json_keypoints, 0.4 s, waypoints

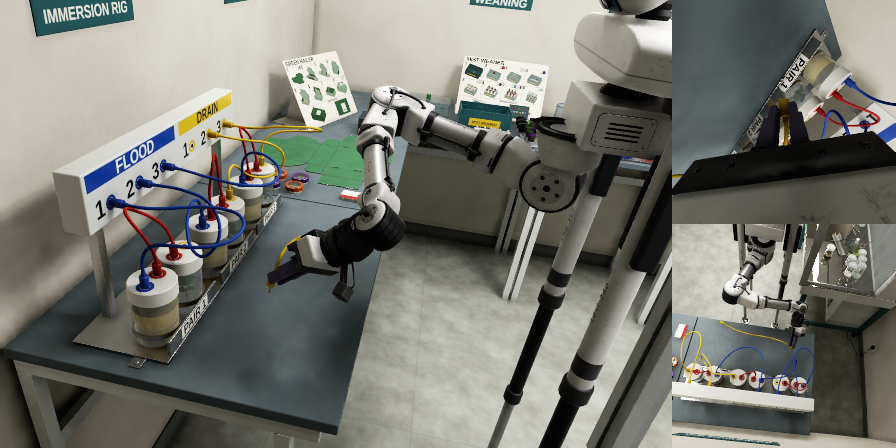R 710 253 143, 76 -1 -65, 43 75 50, 14. Camera 484 960 668, 16 -86 -48, -97 -22 8
{"arm": {"points": [618.7, 253.9, 220.6, 703.0, 239.9, 134.6, 717.6, 265.3, 151.4]}}

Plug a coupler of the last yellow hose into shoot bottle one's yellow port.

{"arm": {"points": [732.8, 248.5, 266.7, 810.7, 202.9, 186.9, 819.1, 221.1, 187.3]}}
